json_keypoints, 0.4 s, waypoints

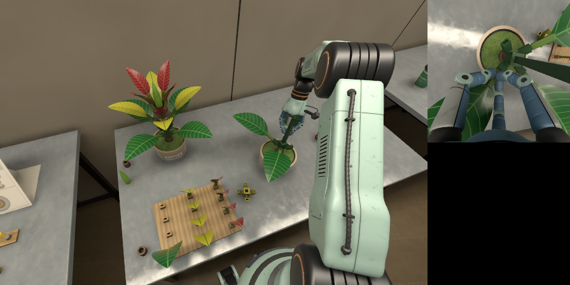R 438 -286 180, -28 20 -94, 36 93 9, 4, tips 0 -14 146, 2 1 144, -11 7 146. Base. Head -20 53. Camera 41 184 811, 57 -21 -80, -34 -94 0
{"arm": {"points": [471.9, -310.0, 293.0, 433.8, -296.5, 179.4, 442.3, -274.7, 181.6], "thumb": [0.0, -14.2, 146.1], "index": [2.5, 1.0, 144.0], "middle": [-10.5, 6.5, 145.8]}, "base": [0.0, 0.0, 0.000], "head": [-0.352, 0.921]}

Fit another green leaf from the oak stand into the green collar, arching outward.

{"arm": {"points": [471.8, -309.7, 292.1, 431.8, -300.5, 178.1, 443.7, -269.8, 181.2], "thumb": [0.0, -18.1, 146.2], "index": [6.1, 3.4, 144.0], "middle": [-14.3, 8.8, 145.9]}, "base": [-0.3, 0.3, 0.000]}
